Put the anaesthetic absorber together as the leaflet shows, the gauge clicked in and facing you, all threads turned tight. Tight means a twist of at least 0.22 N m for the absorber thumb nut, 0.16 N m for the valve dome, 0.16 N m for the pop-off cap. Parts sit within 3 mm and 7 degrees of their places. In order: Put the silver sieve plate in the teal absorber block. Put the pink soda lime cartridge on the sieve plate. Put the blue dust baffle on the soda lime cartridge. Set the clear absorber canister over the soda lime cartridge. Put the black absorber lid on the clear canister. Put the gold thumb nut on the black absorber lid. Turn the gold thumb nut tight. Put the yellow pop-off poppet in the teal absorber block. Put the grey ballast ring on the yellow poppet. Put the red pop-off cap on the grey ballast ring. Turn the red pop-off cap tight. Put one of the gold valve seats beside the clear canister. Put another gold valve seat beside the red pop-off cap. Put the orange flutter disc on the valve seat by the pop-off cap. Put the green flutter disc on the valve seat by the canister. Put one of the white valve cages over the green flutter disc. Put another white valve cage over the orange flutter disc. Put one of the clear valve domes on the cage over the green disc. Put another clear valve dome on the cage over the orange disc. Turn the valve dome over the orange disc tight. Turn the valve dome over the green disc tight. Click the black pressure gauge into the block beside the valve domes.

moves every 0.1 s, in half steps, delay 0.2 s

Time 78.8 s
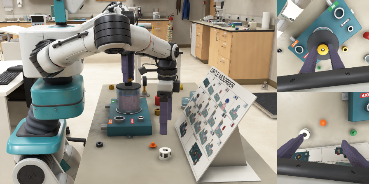C517 R523604491499600500522500598121e483515431 L487579562500600500552500586034e472506635

hold
L500500500500544500500e504508502
L500500500500590500500
L500500500498604500500e510524505
L502500500498604500500
L502500500500604500500
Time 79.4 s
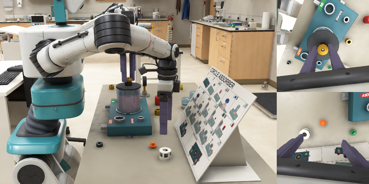C517 R523604491499600500522500598121e483515431 L487579562500600500583500556033e473509635

L502500502500604500500e508524502
L502500500500604500500
L502500500500604500500
L502500500500604500500e508522502
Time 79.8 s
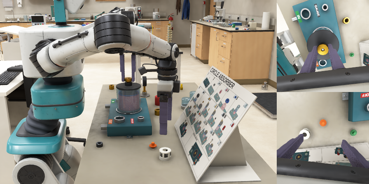C517 R522604491499600500522500598121e483515431 L487579562500600500598500479033e475514636

L502500500500604500500
L502500500500604500500e506518500
L502500500500604500500
L502500500500604500500
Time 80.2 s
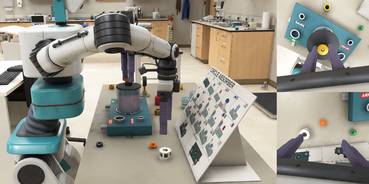C517 R522604491500600500522500598121e483515431 L487579562500600500554500416033e477519636

L502500500500604500500e504516500
L502500500500604500500
L502500500500604502500
L502500498500608500500e506518496
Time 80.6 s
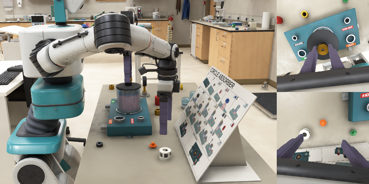C517 R522604491499600500522500598121e483515431 L487579562500600500478500403033e478523635

L500500500500602500500
L500502502500564500500
L500502500500524500500
hold
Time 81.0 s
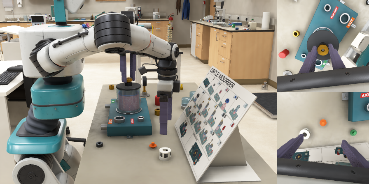C517 R523604491499600500522500598121e483515431 L487579562500600500419500442035e479528635

hold
L500500502500500500512
hold
hold
hold
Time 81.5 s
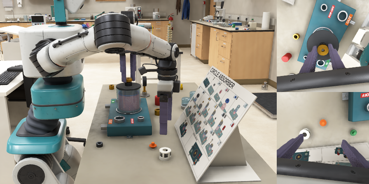C517 R523604491499600500522500598121e483515431 L487579562500600500416500446034e479528635

L500490498
L500470498
L509458511498494500500
L522454531496488498500
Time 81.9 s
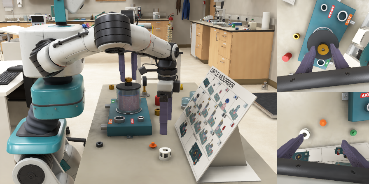C517 R523604491499600500522500598121e483515431 L487578562500600500416500446046e479528635

L539468558494482496479
L558492581494478496500e456510570
L569514596492472494500e448524575
L571528598492468492500e444530573
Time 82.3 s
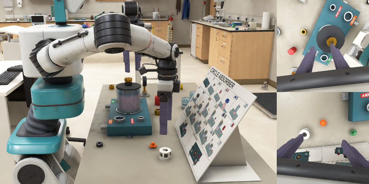C517 R523604491499600500522500598121e483515431 L494570571503600497422500437045e475525640

L569534598493466490500
L569536598493462490500
L571538598493458488500
L571538598493454486500
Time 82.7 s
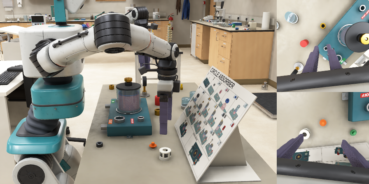C517 R523604491500600500522500598121e483515431 L509576593510599492440499420025e463531656

L571538598495452484500
L573538598497450482500
L573536600497450480500e467514520
L571536602499450480500e473510515
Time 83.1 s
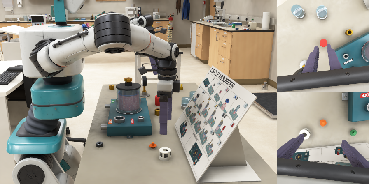C517 R522604491499600500522500598121e483515431 L525585615523597493472499404025e452538664

L571536602501450480500
L573536600501454482500
L571536602503458484500
L571536602503460484500
